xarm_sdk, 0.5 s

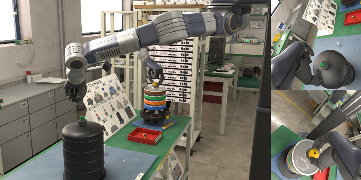R 480 -142 249, 0 0 -100, -100 -5 0, 24, tips 15 27 124, 23 65 125, 7 67 126, -10 40 59, -21 40 53. L 510 510 278, 0 0 -100, -64 77 0, 30, tips 16 -16 107, 16 -78 107, 7 -44 74, -10 -40 66, -21 -39 59. Base. Camera -111 1341 611, 42 -87 -25, -90 -44 0
right.set_servo_cartesian([479.9, -142.0, 248.5, -179.9, -0.1, -86.9])
right.set_gripper_position(209)
right.move_thumb(15.2, 27.3, 124.1)
right.move_index(23.5, 65.4, 125.3)
right.move_middle(6.5, 66.5, 125.5)
right.move_ring(-9.9, 40.4, 59.2)
right.move_little(-21.3, 39.8, 53.4)
left.set_servo_cartesian([509.8, 509.7, 278.0, 179.9, 0.1, -140.4])
left.set_gripper_position(264)
left.move_thumb(16.0, -15.9, 107.0)
left.move_index(16.1, -77.7, 107.5)
left.move_middle(6.5, -43.8, 74.3)
left.move_ring(-9.6, -40.3, 65.7)
left.move_little(-21.2, -39.0, 59.2)
base.move(0.0, 0.0, 0.0)

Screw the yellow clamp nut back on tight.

right.set_servo_cartesian([479.9, -142.9, 247.5, -179.8, -0.3, -148.4])
right.set_gripper_position(74)
right.move_thumb(16.3, 43.8, 120.0)
right.move_index(22.5, 58.4, 123.3)
right.move_middle(5.5, 57.6, 122.6)
right.move_ring(-9.9, 42.3, 56.1)
right.move_little(-21.6, 41.6, 51.1)
left.set_servo_cartesian([509.9, 508.9, 278.3, 179.8, 0.1, -140.4])
left.move_thumb(15.1, -16.0, 107.0)
left.move_index(16.1, -77.4, 107.7)
left.move_middle(6.6, -43.8, 74.4)
left.move_ring(-9.7, -40.2, 65.0)
left.move_little(-21.6, -38.9, 58.6)
